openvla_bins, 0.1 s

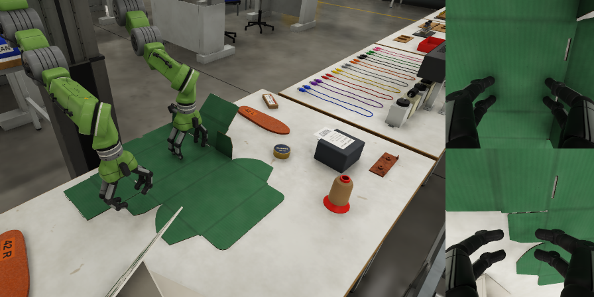R -248 138 853, 19 82 53, 69 -50 53, 45, tips 18 -31 131, 18 31 131, -18 30 130, -18 -31 131. L -119 -4 1081, -2 81 59, 70 -41 59, 84, tips 18 50 146, 18 -50 147, -18 -50 146, -18 51 146. Base. Camera 663, 3 -80 -60

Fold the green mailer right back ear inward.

128 129 129 128 128 128 93 128 128 128 128 128 128 128 128 128 128 128 128 128 128 128 128 128 128 169 128 128 128 128 128 128 128 128 128 128 128 128 128 128 128
